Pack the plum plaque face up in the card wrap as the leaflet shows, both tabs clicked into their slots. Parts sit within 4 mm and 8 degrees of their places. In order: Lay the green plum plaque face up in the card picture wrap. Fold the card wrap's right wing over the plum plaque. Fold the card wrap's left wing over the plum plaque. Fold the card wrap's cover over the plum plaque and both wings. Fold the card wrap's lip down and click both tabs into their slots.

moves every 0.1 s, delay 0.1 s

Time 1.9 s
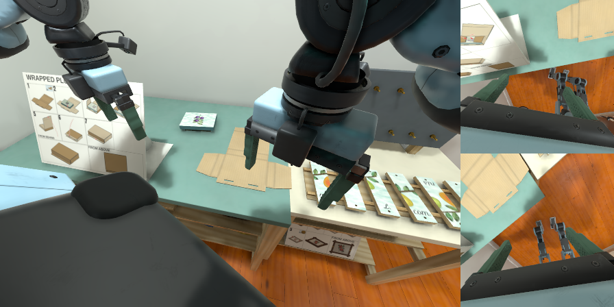C545 R520555287500600501580500440110e583513245 L440556326501600501580500440110e372511289 E537545

hold
B501501503
B503504511
B506509522
B509513533
B512517543
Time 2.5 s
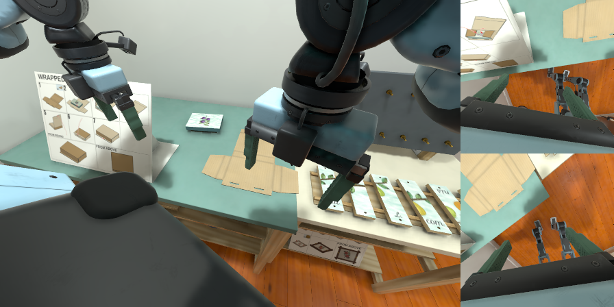C545 R520555287500600501580501440110e584513244 L440556326500600501580500441110e373511290 E536545

B515520552
B517523559
B518526566
B519529572
B520530575
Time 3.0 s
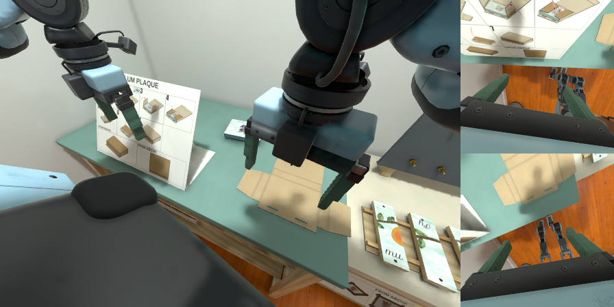C545 R520555287500600501580500440110e585513241 L440556326501600501580500441110e374511291 E536545

B520531576
B520531577
B520530577
B520529574
B519528570
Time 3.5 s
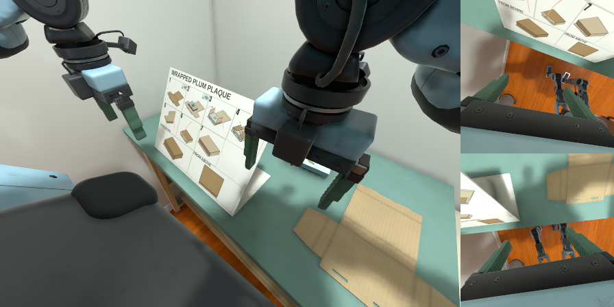C546 R520555287500600501580500440110e585513240 L440556326501600501580500441110e375511290 E537545

B517525564
B515522556
B513519547
B511515538
B508511528
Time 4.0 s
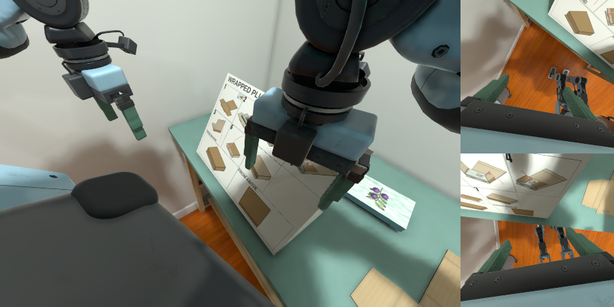C546 R520555287500600501580500440110e584513243 L440556326501600501580500440110e373511290 E537545

B505506518
hold
hold
hold
hold
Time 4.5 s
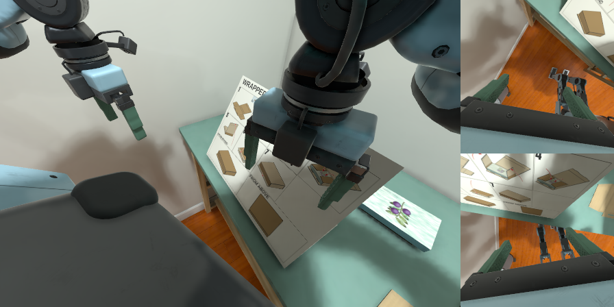C545 R520555287500600501580500440110e583513246 L440556326501600501580500440110e372511290 E537545

hold
hold
hold
E498500
E484501
E457503
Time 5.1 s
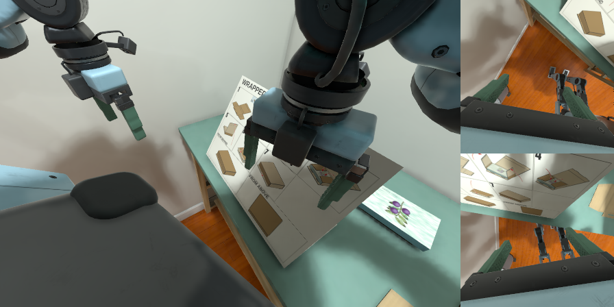C545 R520555287500600501580500441110e583513246 L439556326501600501581500441110e371511289 E536545

E424505
E394506
E372507
E360508
E362508
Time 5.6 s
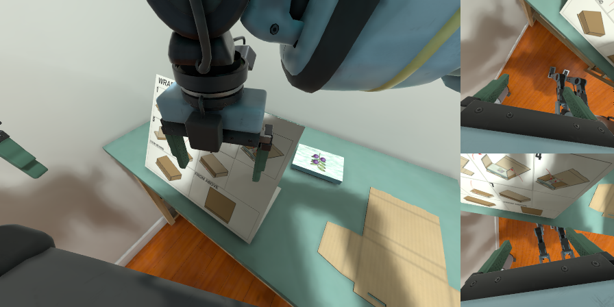C547 R490555291500600501599500486110e565513284 L401556286500600501599500486110e358510222 E508547

E377507
E403506
E438504
hold
hold
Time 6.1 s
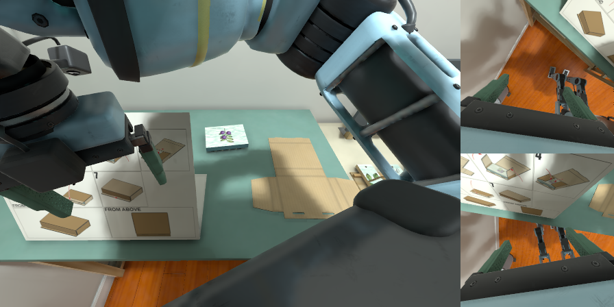C549 R459554277499600501591500541110e526512312 L385555225499600501591500541110e384509148 E476549

hold
hold
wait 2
R512502503500504500500
R526504507500509500500
R539505512500514499500
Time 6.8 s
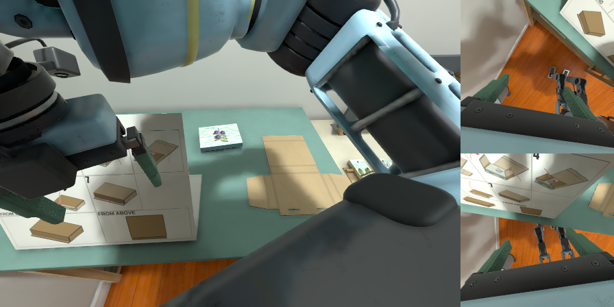C549 R460554276499600501591500541110e526512313 L386555222499600501590500544110e387509145 E474549

R547506514500516499500
R551507514500517499500e549500515
R551508514500518499500e551500511
R551507514500518499500e552502508
R551507515501518498500e553505506
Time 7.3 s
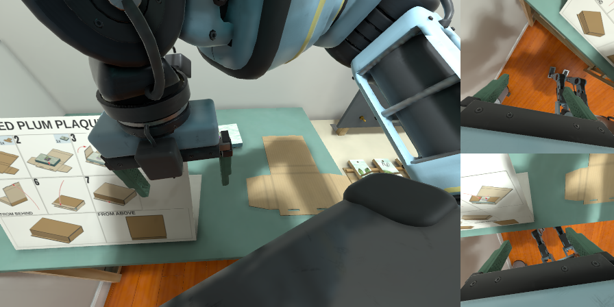C549 R485558283500600501599500512110e550513322 L386555222500600501590500544110e386509145 E474549

R550508517501519498500e555506502
R548510520500519498500
R541512529500520498500
R533515537501521498500
R520518543501521498500
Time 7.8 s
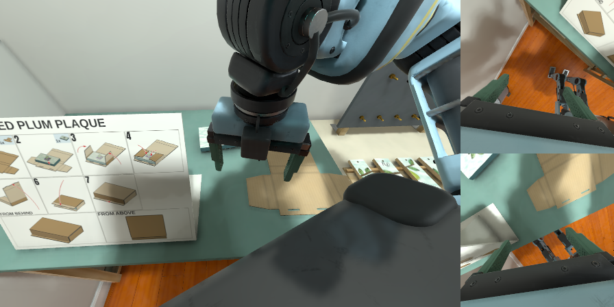C549 R511563294502600501597498475110e580518323 L386555222499600501590500544110e386509145 E474549

R509518548502519497500e517514499
R503519550502518497500e506509500
R499519550502518498500
R499519551502518498500
R499519551503517497500
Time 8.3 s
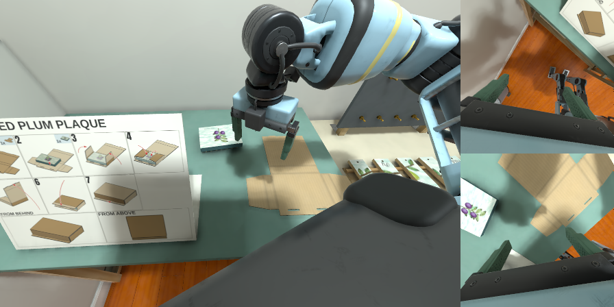C549 R517574320507600501581495441110e589527322 L386555222499600501590500544110e386509145 E474549

R498519550503517497500
R496519550504518498500e486504505
R492519549505518497500
R486519547505519495500
R474520540506519491500
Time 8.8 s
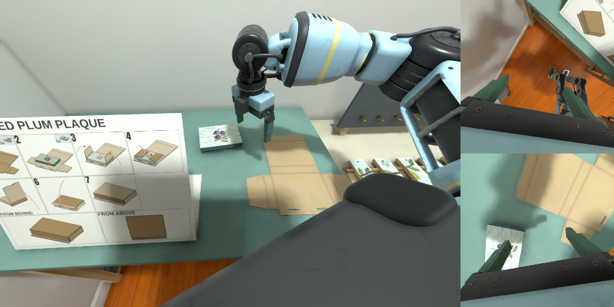C549 R516584347513599502556495417110e582531325 L386555222499600501590500544110e386509145 E474549

R464518531508519489500
R459515520508517487500
R459512512508514487500
R464509507507510490500
R474505505505507493500
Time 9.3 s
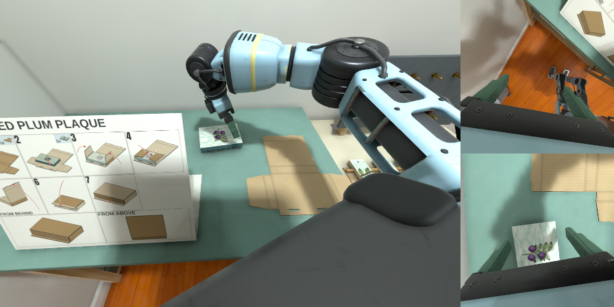C549 R499593363535594506524497403110e549535327 L386555222499600501590500544110e386509145 E474549

R486503502502504496500
R494501500501501499500
R499500500
hold
hold
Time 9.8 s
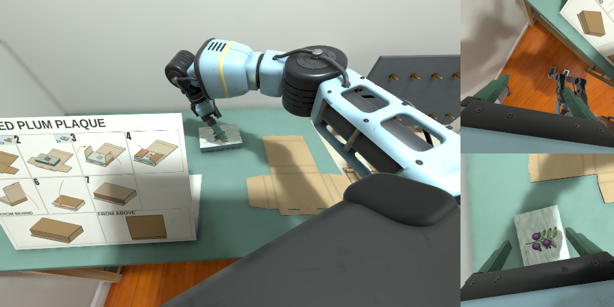C549 R492595364542591507517500401110e536537324 L386555222499600501590500544110e386509145 E474549

R500503501498499500500
R500507501495499499500
R500508501494499499500
R500508500495499499500
R501509500496499499500
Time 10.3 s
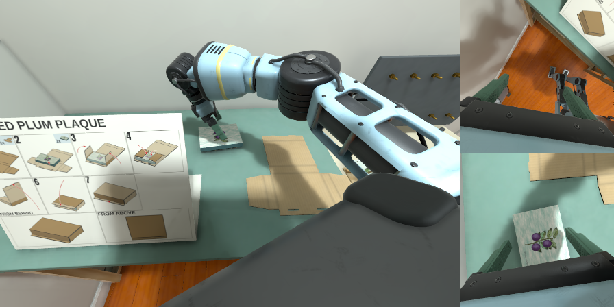C549 R492597364542591502518494402110e534539323 L386555222499600501590500544110e386509145 E474549

R500510499
R500507498
R501503496
R502501495501500500500
R501500495502500501500
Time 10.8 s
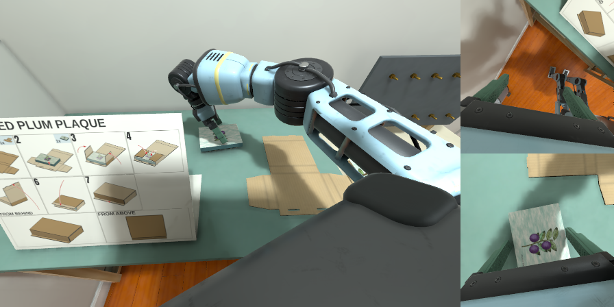C549 R493601363543590499519490402110e533541323 L386555222499600501590500544110e386509145 E474549

R500500496504500501500
R500501497505500501500
R500502498504500501500
R501502500503501501500
R501502500503500500500
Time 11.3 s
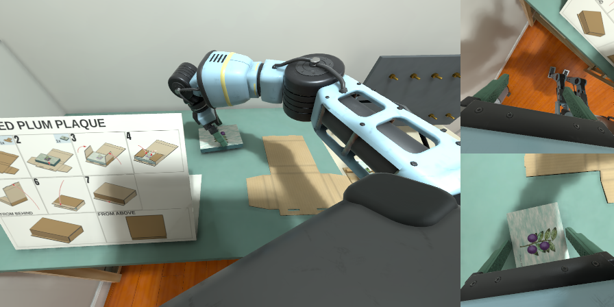C549 R493602361542591506519497402110e537540325 L386555222499600501590500544110e386509145 E474549

R500503499503500500500
R500506499
R500509500
hold
R500508501500500500490
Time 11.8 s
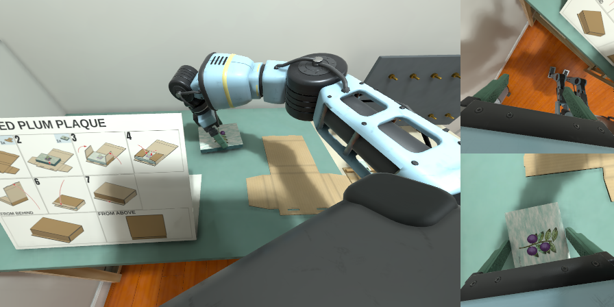C549 R493602362542591508519501402110e538540325 L386555222499600501590500544110e386509146 E474549

hold
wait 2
R500508500
hold
R500504500
R500496500
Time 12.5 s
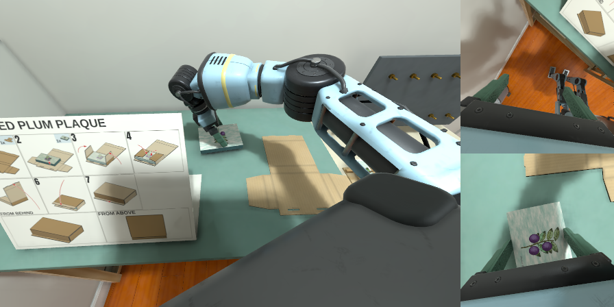C549 R493602362542590507518499402102e538540325 L386555222499600501590500544110e386509146 E474549

R500488500
R500481500
R500484500
hold
R500499501
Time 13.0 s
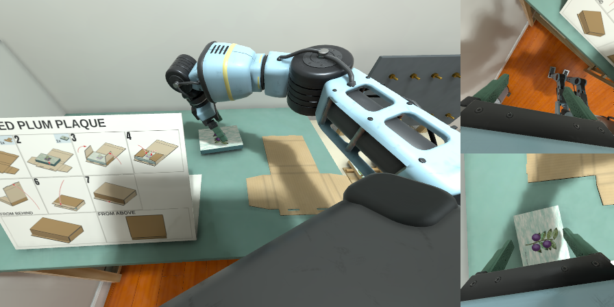C549 R493596361542591508519501402100e539537325 L386555222499600501590500544110e386509145 E474549

hold
hold
R500501498501500501510
R501503496503500501500
R501504496504500501500
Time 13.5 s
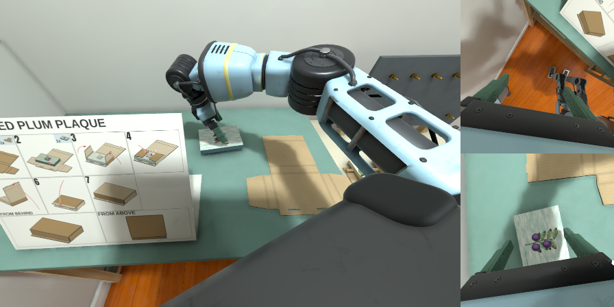C549 R493596361541591509518502402110e539537325 L386555222499600501590500544110e386509145 E474549

R500504496504500501500
R501504496503500500500
R501505497503500500500
R500508498503500501500
R500509500
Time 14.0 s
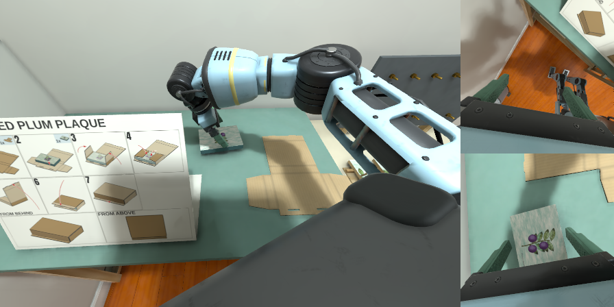C549 R493599359540590516519509402110e542537326 L386555222499600501590500544110e386509145 E474549

R500506502
R499503504
R499502504
R499501503499500499500
R500501503498500499500
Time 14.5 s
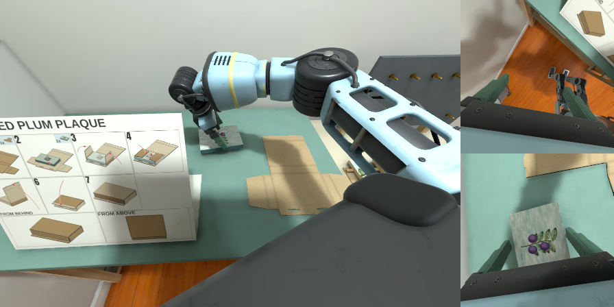C549 R493601360540590516519509402110e542538326 L386555222499600501590500544110e386509145 E474549

R500501503497500500500
R500501502497500500500
R499501502
R499501502498500500500
R499501502498500499500
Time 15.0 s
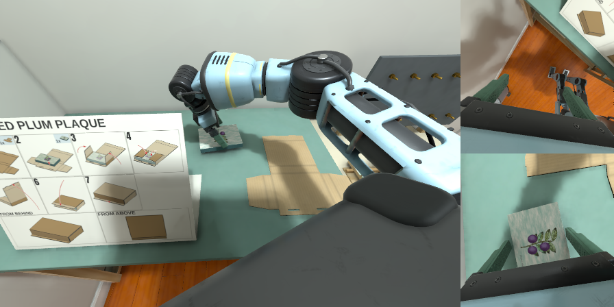C549 R493602362540591512519505402110e540539326 L386555222499600501590500544110e386509145 E474549

R500501502498500499500
R500501502498500500500
R500501502498500500500
R500502501
R499503501
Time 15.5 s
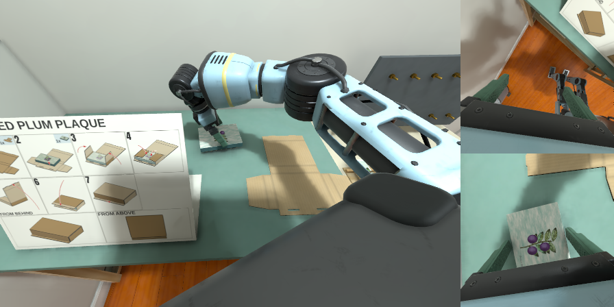C549 R493602363541591508519501402110e538540325 L386555222499600501590500544110e386509145 E474549

R499504502500500500500
R500505502
R500506501
R500505501500500500500
hold
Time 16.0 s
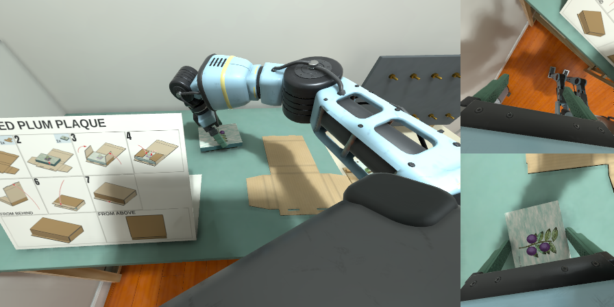C549 R492604363541591508519500402110e537541325 L386555222499600501590500544110e386509145 E474549

hold
hold
R501501501500500500490
hold
hold
hold
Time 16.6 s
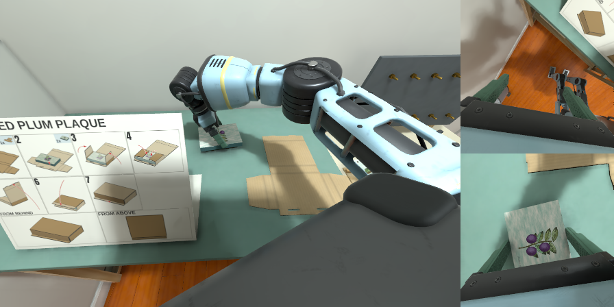C549 R492604363541591508519500402110e537541325 L386555222499600501590500544110e386509145 E474549

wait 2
R500500501
R501493501
R501484500
R500479500
R499481500
R499488500
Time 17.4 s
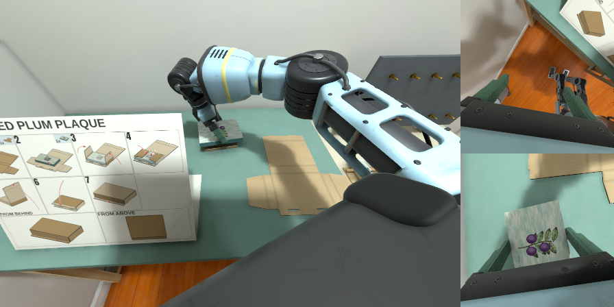C549 R493598363541591508519500402110e538539325 L386555222499600501590500544110e386509145 E474549

hold
hold
hold
B498498501
B496495504
B493491507
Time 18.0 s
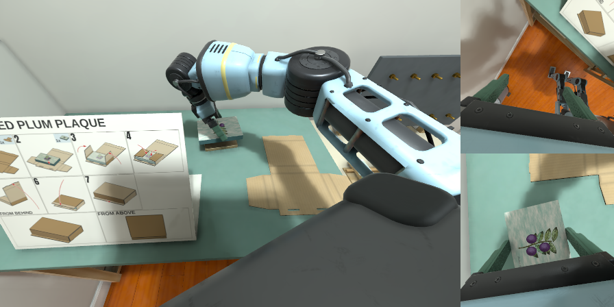C549 R493596363542591508519500402110e538537325 L386555222500600501590500544110e386509145 E474549

B490486509
B487483512
B484480515
B482477517
B480474518
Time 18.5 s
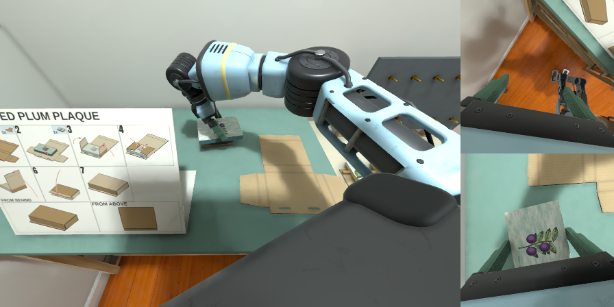C549 R492596363541591508519500402110e537537325 L386555222500600501590500544110e385509146 E474549

B478471520
B477468522
B476466524
B474465526
B473464526
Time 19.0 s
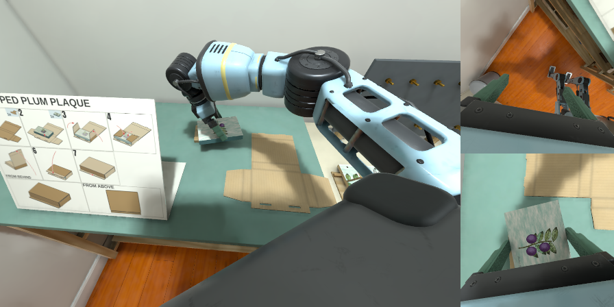C549 R492596363541591508519500402110e536537325 L386555222499600501590500544110e383509147 E474549

B472463527
B471462527
B471461527
B472461527
B472462527
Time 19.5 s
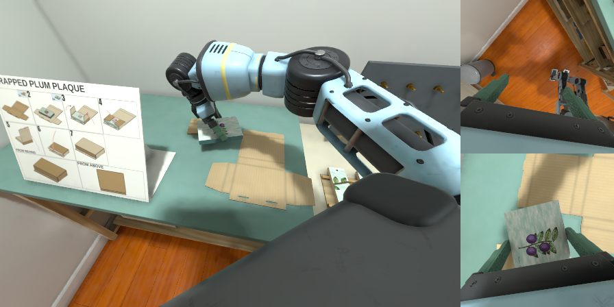C549 R492596363541591508519500402110e536537325 L386555222499600501590500544110e383509147 E474549

B472463527
B473465526
B475467524
R500500500 B477469522
B478471521
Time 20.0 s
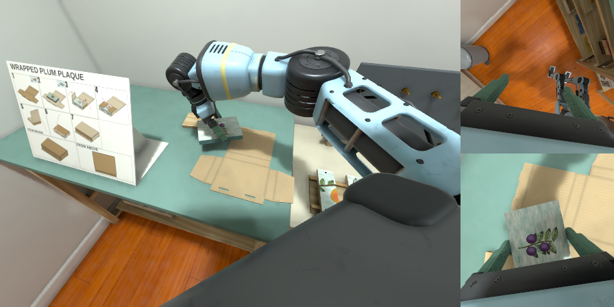C549 R492596363541591508519500402110e536537325 L386555222499600501590500544110e384509147 E474549

B480473519
B482476517
B484480515
B487483512
B490486510
